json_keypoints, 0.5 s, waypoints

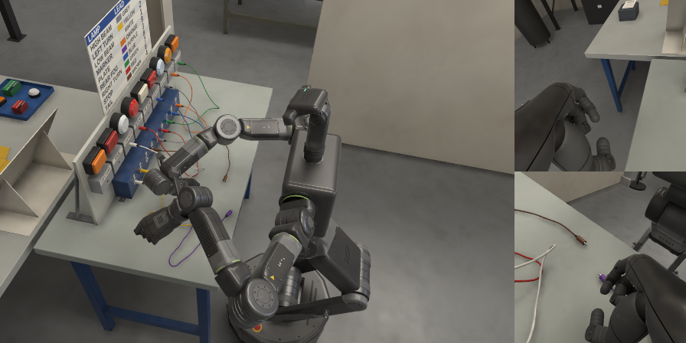R 456 17 84, 24 -37 -90, -90 -42 -6, 11, tips 17 28 106, 17 66 108, 7 44 74, -10 40 66, -22 39 60. L 431 340 280, 22 -26 -94, -75 -66 0, 12, tips 17 -28 106, 18 -66 107, 7 -44 74, -10 -40 66, -22 -39 60. Base. Camera 67 969 1299, 8 -68 -73, -98 -20 8
{"right": {"points": [427.7, 61.5, 191.9, 470.5, 23.1, 85.4, 442.2, 9.9, 83.4], "thumb": [17.5, 28.5, 105.9], "index": [17.5, 65.7, 108.3], "middle": [6.7, 43.9, 74.0], "ring": [-10.1, 39.9, 66.4], "little": [-21.6, 38.8, 59.6]}, "left": {"points": [404.0, 370.9, 392.2, 418.9, 329.2, 279.6, 443.0, 350.4, 279.5], "thumb": [17.3, -27.9, 106.0], "index": [17.5, -66.1, 107.2], "middle": [6.5, -43.9, 74.3], "ring": [-9.9, -40.0, 66.1], "little": [-21.7, -39.1, 59.9]}, "base": [0.0, 0.0, 0.000]}

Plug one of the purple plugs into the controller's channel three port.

{"right": {"points": [366.6, 91.6, 181.1, 375.6, 34.8, 74.7, 344.5, 39.7, 74.1], "thumb": [17.3, 27.9, 105.7], "index": [17.5, 65.6, 108.3], "middle": [6.7, 43.9, 74.2], "ring": [-10.2, 40.0, 66.4], "little": [-21.4, 38.8, 59.7]}, "left": {"points": [403.6, 370.3, 392.3, 418.8, 329.1, 279.5, 443.0, 350.6, 279.5], "thumb": [17.6, -27.3, 106.1], "index": [17.1, -66.7, 107.2], "middle": [6.5, -44.0, 74.4], "ring": [-9.9, -39.9, 66.1], "little": [-21.5, -39.1, 59.9]}}
